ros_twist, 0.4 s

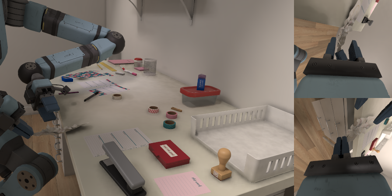R 396 -26 21, 42 52 -74, 46 58 67, 2. L 395 72 42, 74 -35 -57, 53 -21 82, 38. Camera 905 -485 341, -31 90 -32, 94 34 6

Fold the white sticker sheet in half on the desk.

right_twist: {linear: {x: 0.000, y: 0.000, z: 0.000}, angular: {x: 0.00, y: 0.00, z: 0.00}}
right_gripper: {position: 0.000}
left_twist: {linear: {x: -0.012, y: -0.012, z: -0.006}, angular: {x: 0.01, y: -0.12, z: -0.15}}
left_gripper: {position: 0.041}
